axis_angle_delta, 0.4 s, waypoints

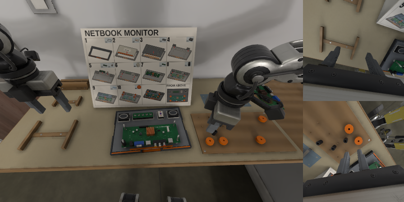R 333 -169 926, 0 0 -100, -94 35 0, 22. L 338 326 964, 0 0 -100, 15 -99 0, 70. Base. Head 4 47. Camera 119 5 1254, 68 5 -73, 7 -100 0

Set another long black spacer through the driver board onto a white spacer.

right position: 0.8 -3.4 -2.2; rotation: -0.03 0.02 -1.00 3.7
left position: 0.0 0.0 0.0; rotation: 0.41 -0.91 0.07 0.2
base: 0.0 0.0 0.0
